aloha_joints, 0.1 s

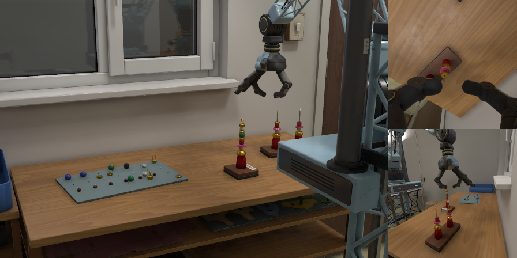R joints 20 33 15 95 -10 53 -37, 748 -110 245, 1 0 -100, 81 58 1, 30, tips 0 -28 158, 30 124 157, 0 26 160, -30 125 156. Torso joints 485. Base. Camera -875 940 629, 88 -39 -26, -41 -91 0
[0.352, 0.572, 0.265, 1.660, -0.172, 0.925, -0.648, 0.20, 0.000, -0.028, 0.158, 0.030, 0.124, 0.157, 0.000, 0.026, 0.160, -0.030, 0.125, 0.156, 0.485, 0.000, 0.000, 0.000]

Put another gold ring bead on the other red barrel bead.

[0.277, 0.540, 0.253, 1.701, -0.152, 0.922, -0.505, 0.20, 0.000, -0.028, 0.158, 0.030, 0.124, 0.157, 0.000, 0.026, 0.160, -0.030, 0.125, 0.157, 0.485, 0.000, 0.000, 0.000]
